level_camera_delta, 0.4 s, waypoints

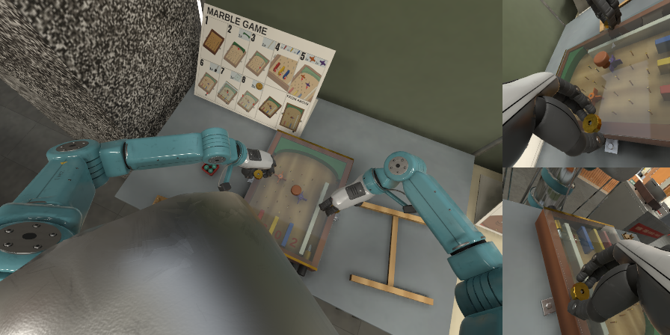R 249 734 193, 0 100 0, -97 0 -25, 29, tips 15 24 125, 24 69 126, 7 68 125. L 28 734 295, -1 100 0, -97 -1 -25, 29, tips 15 -24 124, 24 -69 125, 6 -68 126. Base. Camera 808, 1 92 40, 100 -1 0

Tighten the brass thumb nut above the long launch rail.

R500500500500406499499t500500500i500499500m500500500 L502500500501405499499t500500500i500501500m500501500 B500500500
